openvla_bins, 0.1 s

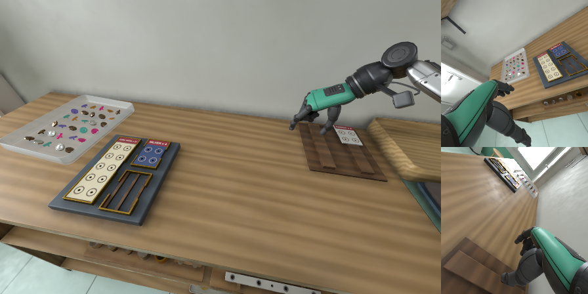R 253 -53 501, -3 64 77, -98 -15 9, 49, tips 15 3 124, 14 90 126, 6 43 74, -10 40 66, -21 39 59. L -419 55 148, -3 73 68, 10 68 -73, 96, tips 15 12 123, 21 -106 124, 4 -106 125, -13 -107 122, -28 -104 102. Base. Head -6 26. Camera 355, 3 -73 -68

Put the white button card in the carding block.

150 126 132 130 129 128 130 128 128 128 128 128 128 128 128 128 128 128 128 128 128 128 128 128 128 128 128 128 255 128 128 128 128 128 128 128 128 128 128 128 128 128 128 128 128 128 128 128 128
